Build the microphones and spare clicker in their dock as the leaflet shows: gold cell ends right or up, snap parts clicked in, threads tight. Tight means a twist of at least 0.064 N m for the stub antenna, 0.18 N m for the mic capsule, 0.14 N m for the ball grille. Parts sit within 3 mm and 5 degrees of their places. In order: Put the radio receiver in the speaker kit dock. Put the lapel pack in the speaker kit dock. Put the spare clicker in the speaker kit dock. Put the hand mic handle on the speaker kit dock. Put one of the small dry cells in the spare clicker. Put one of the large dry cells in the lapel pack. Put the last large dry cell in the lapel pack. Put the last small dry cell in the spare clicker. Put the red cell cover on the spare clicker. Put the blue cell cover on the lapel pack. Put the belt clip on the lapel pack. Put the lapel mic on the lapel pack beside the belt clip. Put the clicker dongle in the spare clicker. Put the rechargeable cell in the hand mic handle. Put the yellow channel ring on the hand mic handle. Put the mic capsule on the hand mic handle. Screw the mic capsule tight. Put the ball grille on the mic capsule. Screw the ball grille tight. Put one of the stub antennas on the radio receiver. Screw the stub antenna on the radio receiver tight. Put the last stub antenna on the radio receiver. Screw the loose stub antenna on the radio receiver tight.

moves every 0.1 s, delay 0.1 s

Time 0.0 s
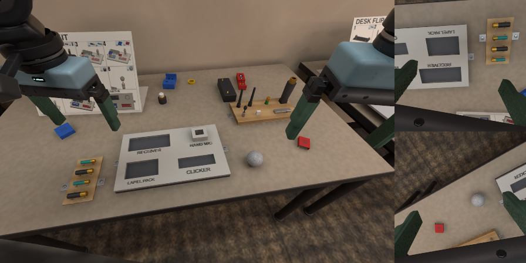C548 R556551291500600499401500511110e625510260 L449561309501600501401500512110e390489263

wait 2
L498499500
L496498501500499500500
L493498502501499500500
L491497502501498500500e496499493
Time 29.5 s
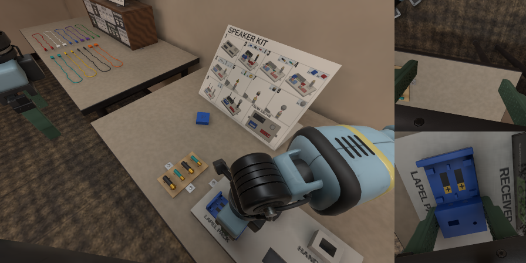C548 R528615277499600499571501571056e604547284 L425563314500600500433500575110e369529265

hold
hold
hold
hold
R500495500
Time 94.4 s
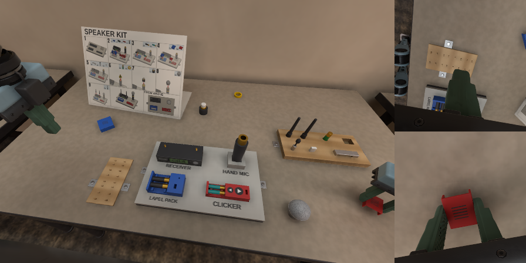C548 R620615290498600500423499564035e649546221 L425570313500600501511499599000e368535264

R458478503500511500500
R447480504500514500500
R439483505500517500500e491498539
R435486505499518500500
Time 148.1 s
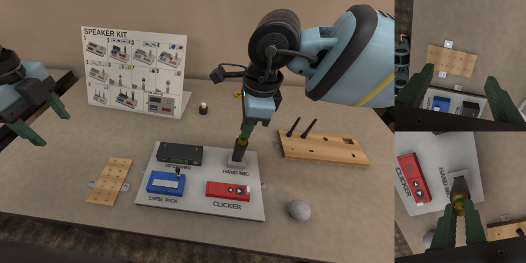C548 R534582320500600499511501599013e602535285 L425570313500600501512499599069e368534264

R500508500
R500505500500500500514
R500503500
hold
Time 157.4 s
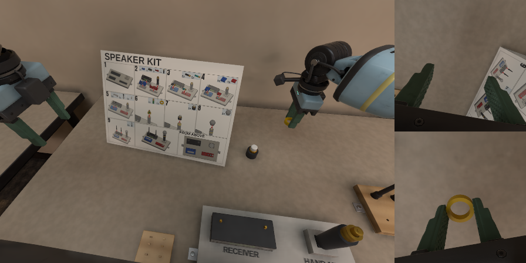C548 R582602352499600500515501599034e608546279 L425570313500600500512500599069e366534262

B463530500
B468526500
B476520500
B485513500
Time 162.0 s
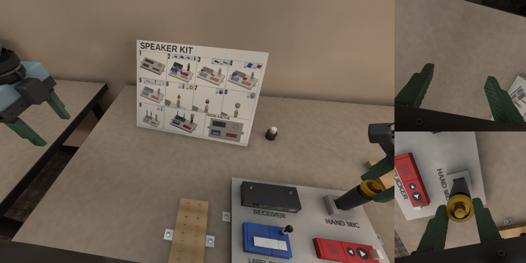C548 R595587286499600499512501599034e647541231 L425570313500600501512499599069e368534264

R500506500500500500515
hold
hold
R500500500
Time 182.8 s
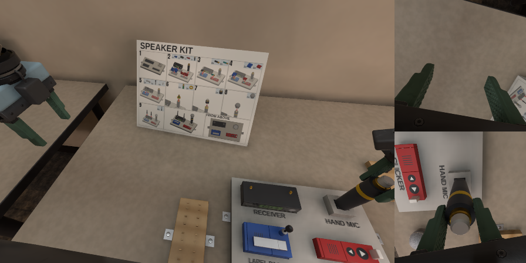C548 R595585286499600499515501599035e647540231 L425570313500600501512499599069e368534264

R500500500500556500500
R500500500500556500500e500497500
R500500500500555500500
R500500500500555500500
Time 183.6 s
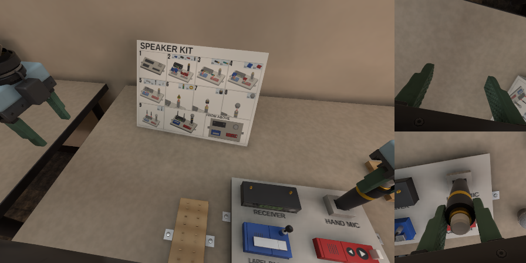C548 R595585286499600499597500474035e647540231 L425570313500600501512499599069e368534264

R501500500500556500500
R501500500500555500500
R500500500500555499500
R501500500500555500500e500497500
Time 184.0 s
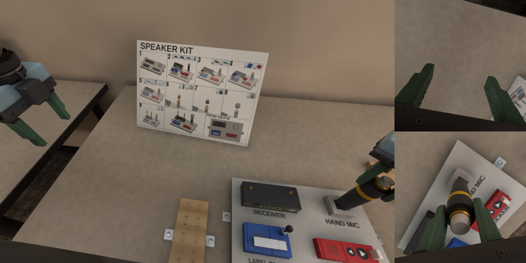C548 R595586286499600499546500411035e647540231 L425570313500600501512499599069e368534264

R501500500500556500500
R501500500500556499500
R501500500500552500500
R501500500500533500500
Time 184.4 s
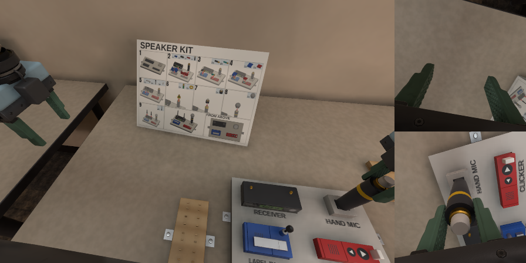C548 R595585286499600499466499406035e647539231 L425569313500600501512499599069e368534264

hold
hold
hold
R501500500500478500513
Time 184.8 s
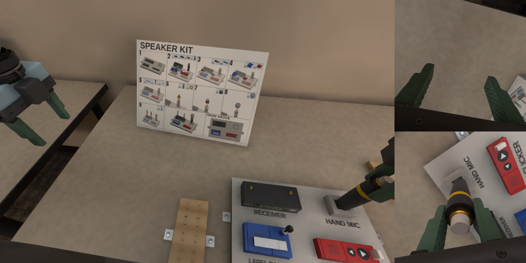C548 R595585286499600499457499410035e647540231 L425569313500600501512499599069e368534264

R501500500500456500500e500496500
R500500500500448500500
R499499500500448500500
R499500500500447499500
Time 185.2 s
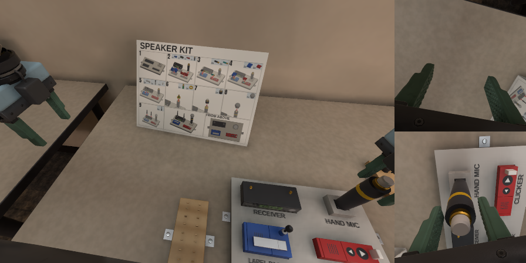C548 R595585286499600499526499403048e647539231 L425570313500600501512499599069e368534264

R500500500500448500500
R500500500500448500500
R501500500500448500500
R500500500500448500500e500498500
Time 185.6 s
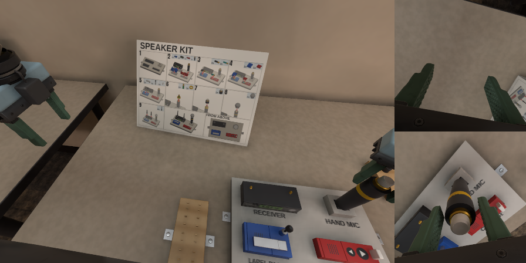C548 R595585286500600499587500451048e647540231 L425570313500600501512499599069e368534264

R500500500500448500500
R500500500500448500500
R500501500500448500500
R500500500500447500500
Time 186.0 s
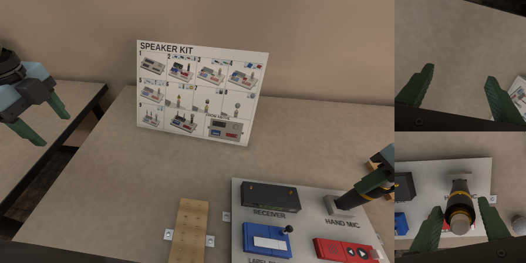C548 R595585286500600499597500526048e647540231 L425570313500600501512499599069e368534264

R500500500500448500500e500498500
R500500500500448500500
R500499500500448500500
R500500500500448500500
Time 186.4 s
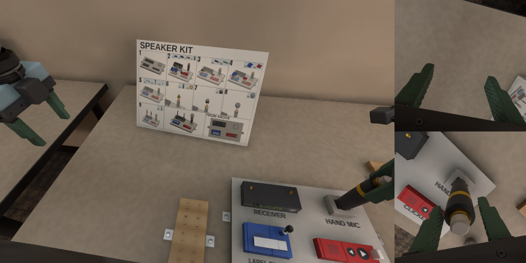C548 R595585286500600500550500587048e647540231 L425569313500600501512499599069e368534264

R500500500500448500500
R500500500500447500500e499499501
R500500500500448500500
R500500500500448500500
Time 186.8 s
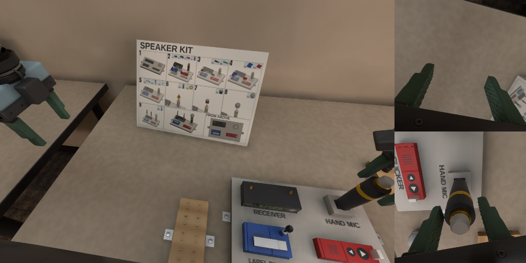C548 R595585287499600500474500597048e647540231 L425569313500600501512499599069e368534264

R500501500499448500500
R500500500500448500500e500498500
R500500500500455500460
R500499500500493500460
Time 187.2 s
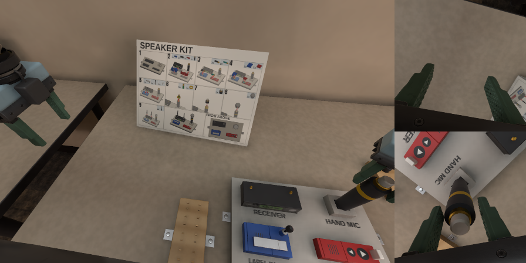C548 R595585286499600500416499554039e647540231 L425569313500600500512500599069e368534264

R500500500500533500461
R500500500500552500500
R500500500500555500500
R500500500500556500500e500497500
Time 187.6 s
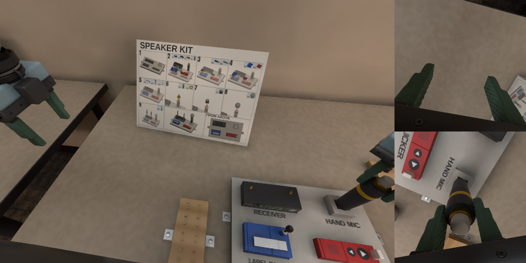C548 R595585286499600500464500593035e647541231 L425569313500600501512499599069e368534264

R500500500500556500500
R500500500500556500500
R500500500500556500500
R500500500500555500500
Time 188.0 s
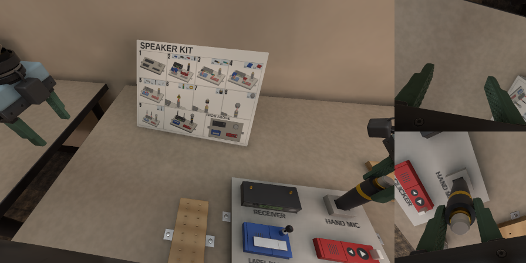C548 R595585286499600500545501589035e647540231 L425569313500600501512499599069e368534264

R500500500500556500500e500497500
R500500501500556500500
R500500501500556500500
R500500500500556500500
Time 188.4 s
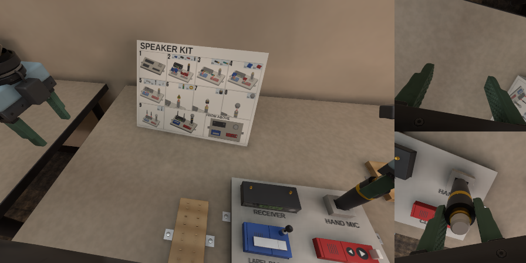C548 R595586286499600499596501526035e647540231 L425570313500600501512499599069e368534264

R500500500500556500500
R500500501500555500500e501497499
R500500501500555500500
R500500501500556500500
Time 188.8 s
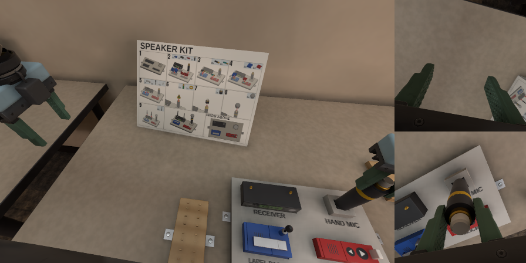C548 R595586286499600499584500446035e647540231 L425570313500600501512499599069e368534264

R500500501500554500500
R500500500500545500500
R500500500500535500500
R500500500500531500500e500496500
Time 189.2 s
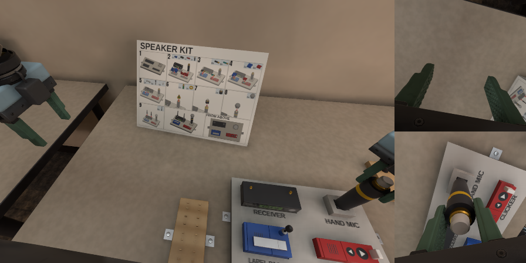C548 R595586286499600499533499405035e647540231 L425570313500600501512499599069e368534264

R500500500500499500500
hold
hold
hold
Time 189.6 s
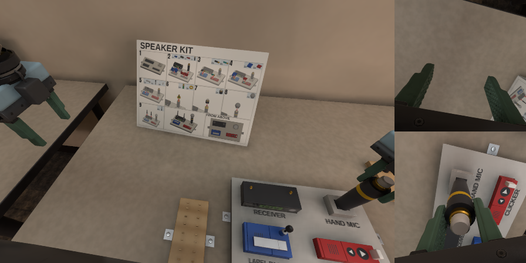C548 R595585286499600499533499405035e647539231 L425569313500600501512499599069e368534264

hold
R500500500500507500500
R500500500500514500500
R500500500500518500500
R500500500500519500500
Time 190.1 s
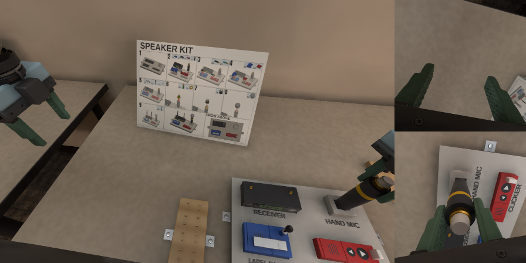C548 R595585286499600499517499401036e647539231 L425569313500600501512499599069e368534264

R500500500500512500500
R500500500500505500500
hold
hold
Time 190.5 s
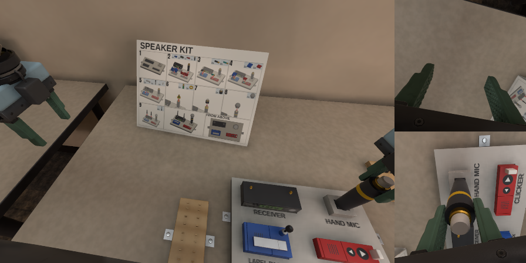C548 R595585286499600499506499400035e647539231 L425570313500600501512499599069e368534264

R500500500500507500500
R500500500500512500500
R500500500500509500500
hold
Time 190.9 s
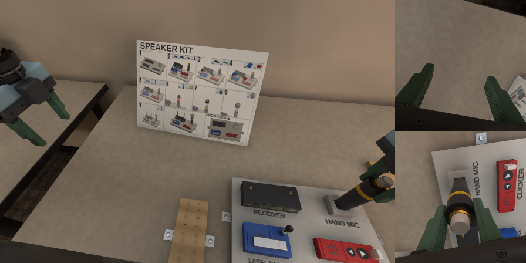C548 R595585286499600499496499400035e647540231 L425570313500600501512499599069e368534264

hold
R500500500500502500515
hold
hold
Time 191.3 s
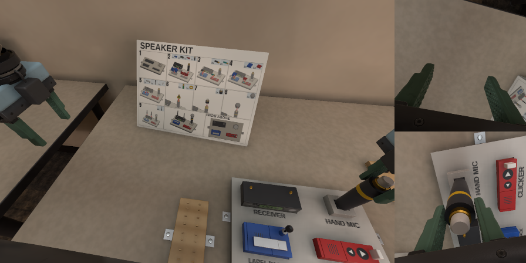C548 R595585286499600499494499400050e647540231 L425570313500600501512499599069e368534264

hold
hold
hold
R500494500
R501487500500499500500
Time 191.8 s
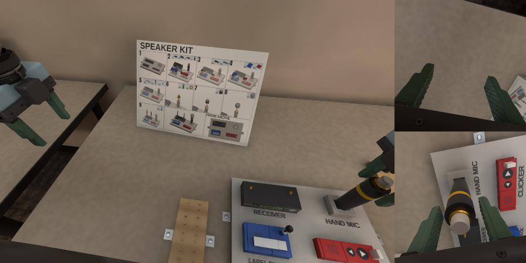C548 R595585286499600499494499400050e647539231 L425570313500600501512499599069e368534264

R501477499500498500500
R503470496500496500521
R509470490500487500500
R516475483499477500500
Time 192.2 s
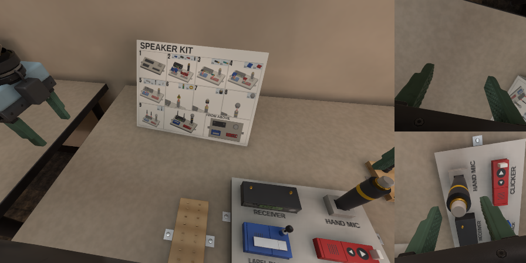C548 R597573284499600500504500400068e648537230 L425570313500600501512500599069e368534264

R524489476499466500500
R529503471500459500500
R530516469500457500500
R529525469500457500500
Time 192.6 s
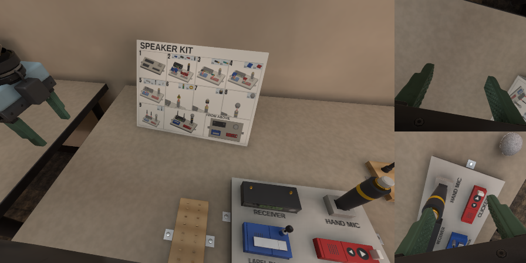C548 R608573273499600499557500418071e650539212 L425570313500600501512499599069e368534264

R528531470500458500500
R528536471500458500500
R528538471500459500500e491505451
R528539471500460499500
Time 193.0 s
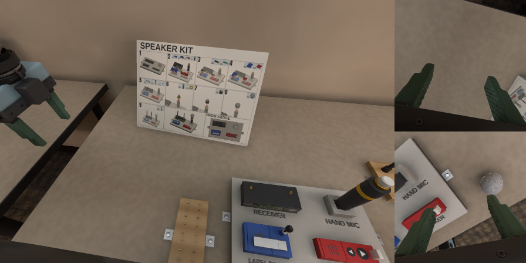C548 R620589260499600499594501466071e648541189 L425570313500600501512499599069e368534264

R526537473501462500500
R520529479500470500500
R513518487500480500500
R506509494500490499500
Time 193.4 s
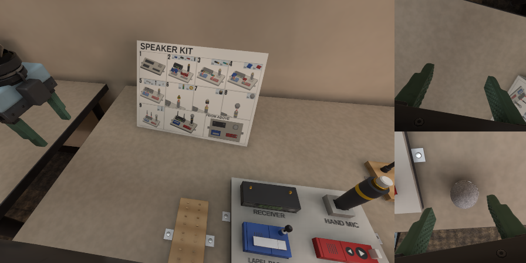C548 R629601252498600500599502510071e643541177 L425570313500600501512499599069e368534264

hold
hold
hold
R500505500
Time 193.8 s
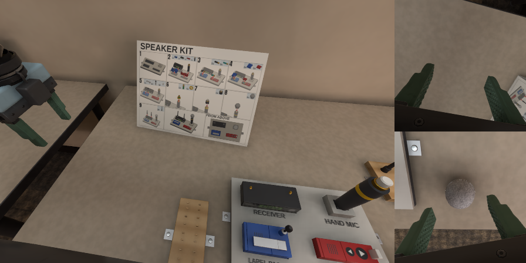C548 R629602251499600500599501513071e643541176 L425570313500600501512499599069e368534264

R500510500500501501500
R500514500
R500516500
R500518500
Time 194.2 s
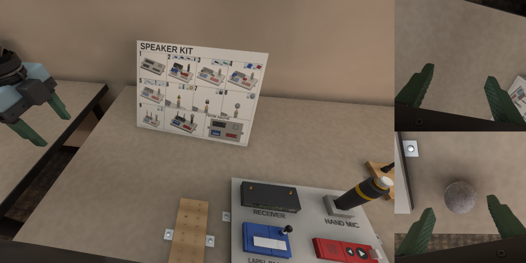C548 R629608251498600500599502512071e644540177 L425570313500600501512499599069e368534264

R500517500e501503501
R500517500
R500516500
R501513500
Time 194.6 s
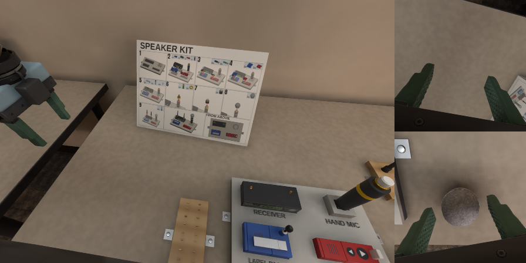C548 R629615251498600500599502511071e644541178 L425570313500600501512499599069e368534264

R500509500
R500505500
hold
hold
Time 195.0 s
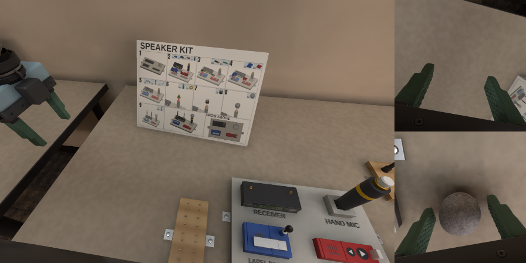C548 R629617251498600500599502511071e644541179 L425570313500600501512499599069e368534264

R500499500501500500460
R500499500501500500460
R500500500500500500460
R500500500500500500460
